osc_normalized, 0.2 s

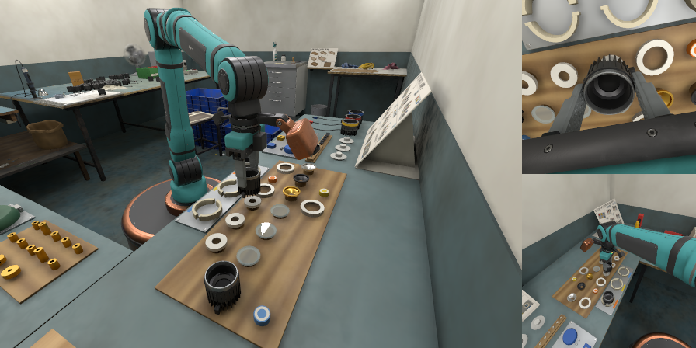R 477 -478 94, 0 0 -100, 28 96 0, 56. Camera 586 -986 391, -13 86 -49, 99 14 -2

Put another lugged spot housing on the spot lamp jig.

[-0.194, 0.186, -0.057, 0.011, 0.002, -0.039, 0.12]
